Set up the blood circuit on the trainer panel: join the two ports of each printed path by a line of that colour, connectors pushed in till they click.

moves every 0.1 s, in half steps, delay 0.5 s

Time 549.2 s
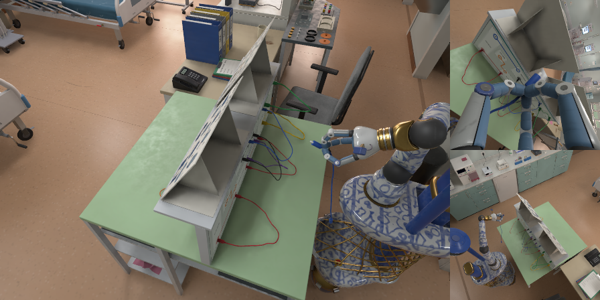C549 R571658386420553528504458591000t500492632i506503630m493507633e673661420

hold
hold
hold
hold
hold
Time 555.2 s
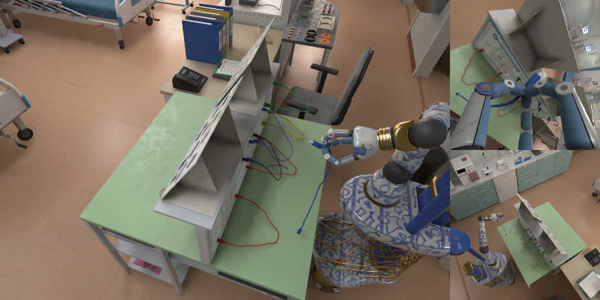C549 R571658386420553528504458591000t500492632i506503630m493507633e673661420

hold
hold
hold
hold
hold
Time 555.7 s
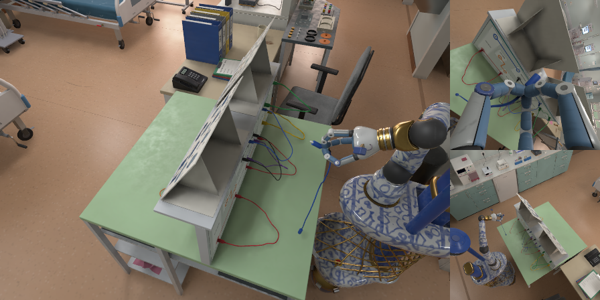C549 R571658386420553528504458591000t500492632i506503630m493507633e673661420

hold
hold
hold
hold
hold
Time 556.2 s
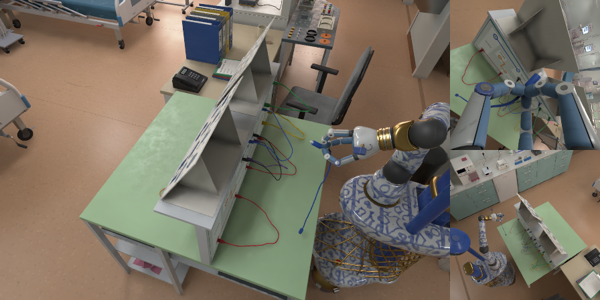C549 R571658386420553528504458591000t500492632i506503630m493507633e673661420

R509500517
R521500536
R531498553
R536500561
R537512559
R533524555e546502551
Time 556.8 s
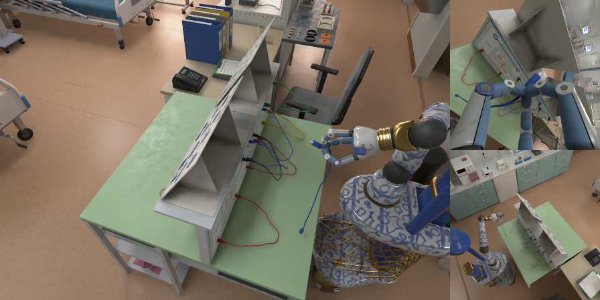C549 R572658386420553528504458591000t500492632i506503630m493507633e673661420

R518542532
R501554510
R481552493
R466544487498500499500
R456542483
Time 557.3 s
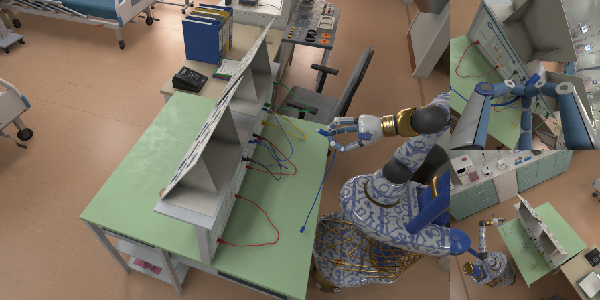C549 R580660401420553528504458591000t500492632i506503630m493507633e685659431

R453538481
R448538478499500502500
R444540476496500502500
R444544476493498503500
R443546475490496505500
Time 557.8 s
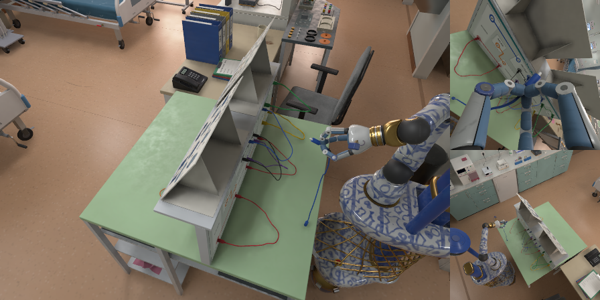C549 R576673402420553528504458591000t500492632i506503630m493507633e688660435

R444548473481496508500
R444552469475496506500
R448550466468494499500
R451548468461494491500
R452546471460496481500
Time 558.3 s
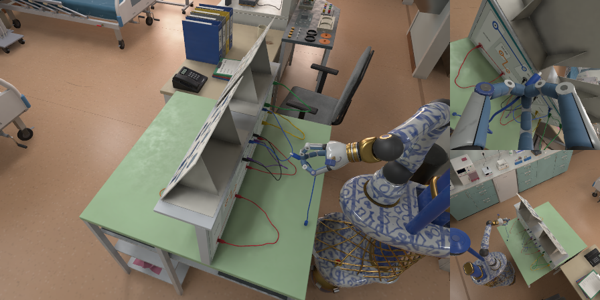C549 R561685395419553526504462592000t500492632i506503630m493507633e679660427

R453546470462496475500
R452546464464498471500
R449546465467500469500
R447550464472502465500
R447554464473504463500
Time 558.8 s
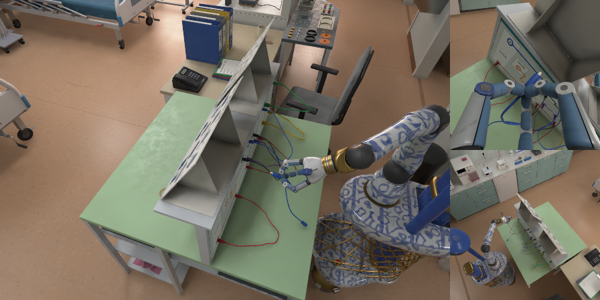C549 R545701385422562505501492600000t500492632i506503630m493507633e666662420

R444556464474506473500
R442554468473506486500
R448548474470504508500
R456540480468502525500
R465530488468500534500
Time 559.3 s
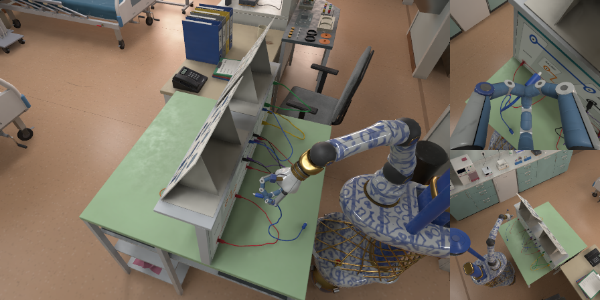C549 R533714376442581487504518598000t500492632i506503630m493507633e648669415

R466526494468500537500
R463524499474500536500
R461524500478500533500
R458522500484500523500
R460518501490500513500
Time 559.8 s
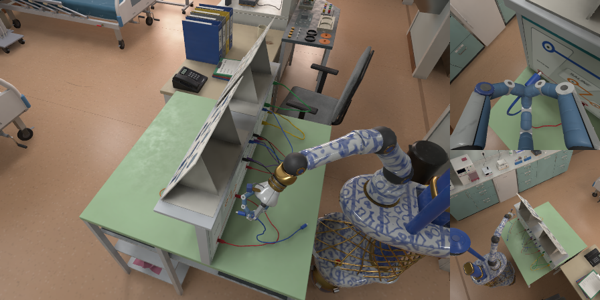C549 R518728367439571465505547588000t500492632i506503630m493507633e633678416

R478510498496500507500
hold
hold
hold
hold
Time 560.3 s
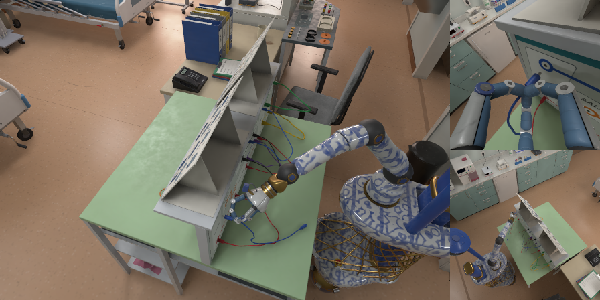C549 R507733366425548455493562578000t500492632i506503630m493507633e628681426

hold
R497500501
R495500501
R493500503
R493500503501502503500
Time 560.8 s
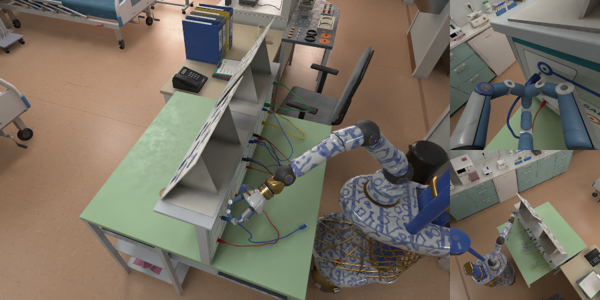C549 R506734366424546454492563577000t500492632i506503630m493507633e625683427

R492500505
R493498503
R493498503
R495498501
R495500501499502502500
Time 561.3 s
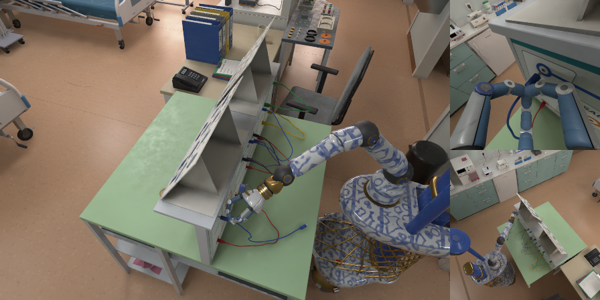C549 R504734367424546454492563577000t500492632i506503630m493507633e624684427

R495500504501508505500
R493500503503512507500
R493500503504514509500
R492500505504516509500t500514490
R499500502499496497500
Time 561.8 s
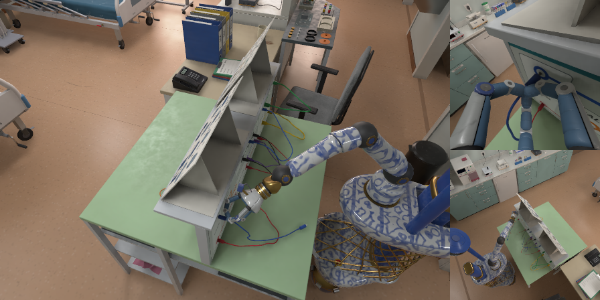C549 R503734367423545455491563578000t500492632i506503630m493507633e623685427

hold
Ri487492489
hold
hold
hold
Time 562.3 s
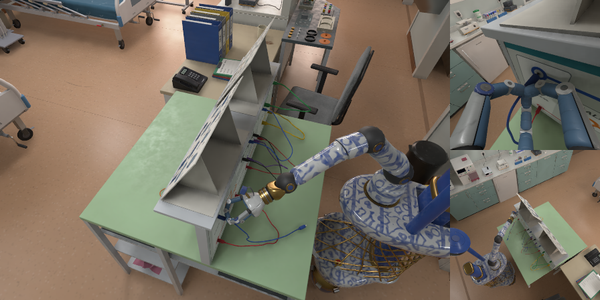C549 R502734367417542463495560580000t500492633i506504630m493507633e626683419

Rm518487483
hold
R499500502501506503500
R499498502502514508500
R498496503504518512500
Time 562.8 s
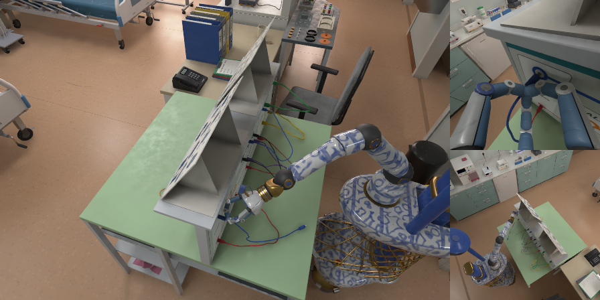C549 R502734367419543460493561579000t500492633i506504630m493507633e625684423

R500496504504520512500
R496496507504514509500t500514489
R491496507
R489500510
R487502511500502500500
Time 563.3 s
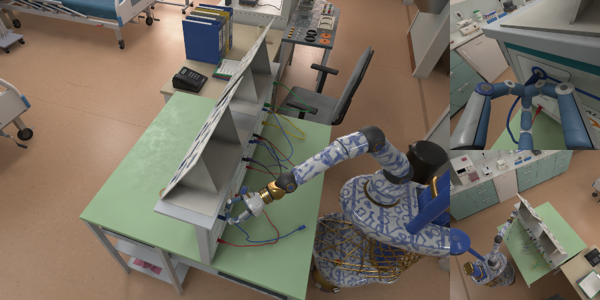C549 R502734367415540465496560580000t500492633i506503630m493507634e626683420

R483502509
R482502510
R479502511
R476502513
R475504515
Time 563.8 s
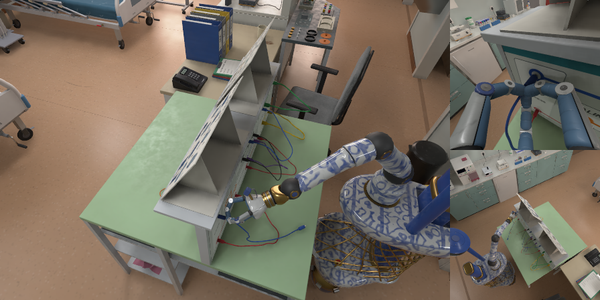C549 R502733368411536473499559581000t500492633i506503630m493507634e630682411

R472504516
R471504518
R468506518
R467506520
R464504521
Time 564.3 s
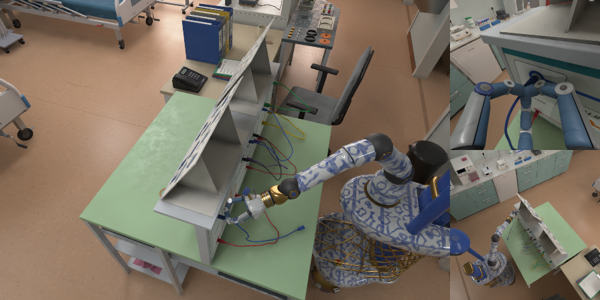C549 R501733367411537473499559581000t500492632i505503630m493506634e629683411

R463504522
R495506504500500500500
hold
hold
hold
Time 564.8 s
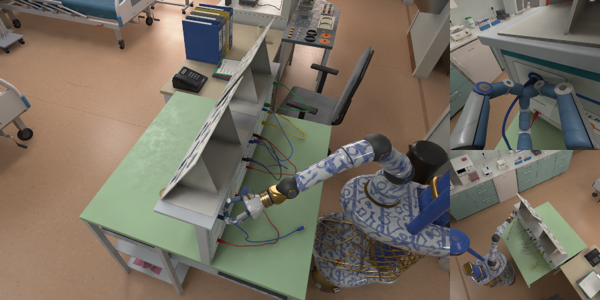C549 R500733368411537472499559581001t500490633i504503629m490504632e628684411

hold
hold
R490502505
R492502505
R496502502
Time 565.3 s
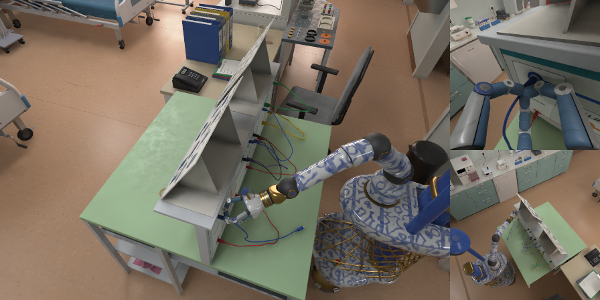C549 R500733368411537472499559581000t500491633i504503629m490505633e628683411

R498504503500502500500
R498506503
R498506503500504500500
R497506505501504503500
R495506504
R491504507500502500500
R487502506
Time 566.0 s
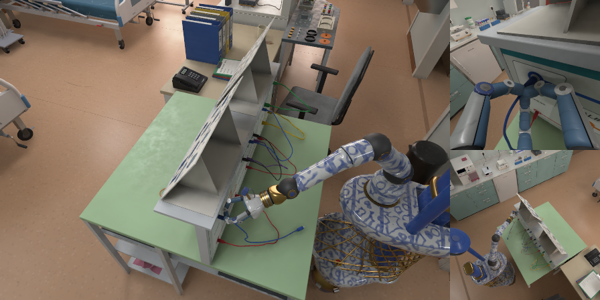C549 R500733368411537473499559581000t500491633i504503630m491505634e629683411

R484502507
R482504510
R481504512
R478504513
R476504513
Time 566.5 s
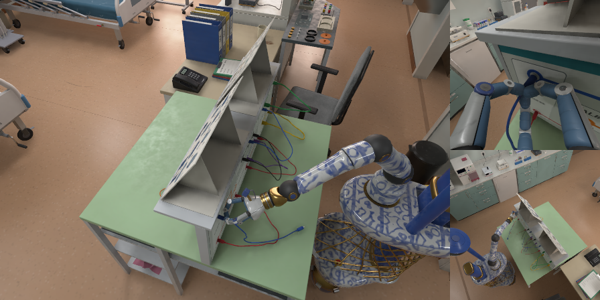C549 R501734368410535475500558581000t500491633i504503630m491505634e629683409

R473506514
R470504515m520488483
R467504515
R493504503500500500500
R495506504500502500500
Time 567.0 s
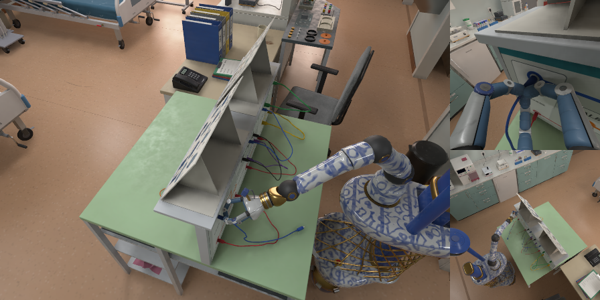C549 R500734368410535474500558581000t500491633i504503629m491505633e628684409

hold
R490504505
hold
hold
R494504506
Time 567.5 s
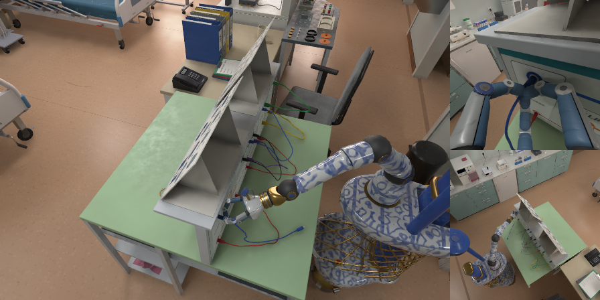C549 R500734368410535474500558581000t500491633i504503629m491505633e628684410

R498504503t500511492i492495493m516491487
R501504503t500501496i502500499m504497494
R504502500t500491500i510505503m494503499
R510500499t500489500i512506503m492504499
R518498497t500489501m490505501
R526496499t500495501m494503501
